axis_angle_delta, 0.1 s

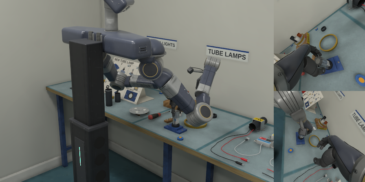R 488 -186 264, 1 0 -100, 61 79 1, 40, tips 15 19 124, 24 75 125, 6 74 126, -10 40 66, -22 39 59. L 499 -8 111, 0 0 -100, -98 -20 0, 46, tips 15 -16 124, 23 -77 126, 5 -78 126, -10 -42 58, -22 -41 52. Base. Camera -927 -1222 858, 64 70 -31, 74 -68 0

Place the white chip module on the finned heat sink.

right position: 0.0 0.0 0.0; gripper: 4.1; thumb: 0.0 0.0 0.0; index: 0.0 0.0 0.0; middle: 0.0 0.0 0.0; little: 0.0 0.0 0.0
left position: 0.0 0.0 0.0; gripper: 4.7; thumb: 0.0 0.1 0.0; index: 0.0 -0.1 0.0; middle: 0.1 0.0 0.0; ring: 0.0 0.2 0.6; little: 0.1 0.2 0.5
base: 0.0 0.0 0.0
